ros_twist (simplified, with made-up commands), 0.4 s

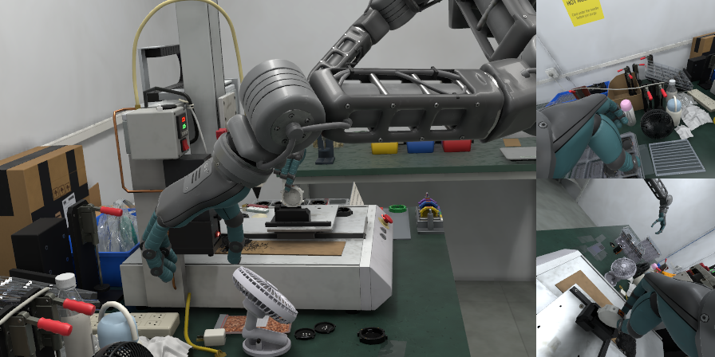R 483 -34 248, 22 15 -96, -32 95 7, 2, tips 15 33 124, 16 57 125, 7 44 68, -10 41 61. L 230 691 368, 16 -29 -94, -88 -48 0, 60, tips 15 -9 125, 21 -84 125, 5 -84 125, -13 -85 122. Base. Camera -187 1267 629, 47 -85 -24, -88 -47 -7

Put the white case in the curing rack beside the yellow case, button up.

right_twist: {linear: {x: -0.096, y: -0.156, z: 0.014}, angular: {x: 0.00, y: -0.01, z: 0.15}}
right_gripper: {position: 0.000}
right_thumb: {thumb_x: 0.000, thumb_y: 0.000, thumb_z: 0.000}
right_index: {index_x: 0.000, index_y: 0.000, index_z: 0.000}
right_middle: {middle_x: 0.000, middle_y: 0.003, middle_z: -0.002}
right_ring: {ring_x: 0.000, ring_y: 0.002, ring_z: -0.002}
left_twist: {linear: {x: 0.000, y: 0.000, z: 0.000}, angular: {x: 0.00, y: 0.00, z: 0.00}}
left_gripper: {position: 0.060}
left_thumb: {thumb_x: 0.000, thumb_y: 0.000, thumb_z: 0.000}
left_index: {index_x: 0.000, index_y: 0.000, index_z: 0.000}
left_middle: {middle_x: 0.000, middle_y: 0.000, middle_z: 0.000}
left_ring: {ring_x: 0.000, ring_y: 0.000, ring_z: 0.000}
cmd_vel: {linear: {x: 0.000, y: 0.000}, angular: {z: 0.000}}
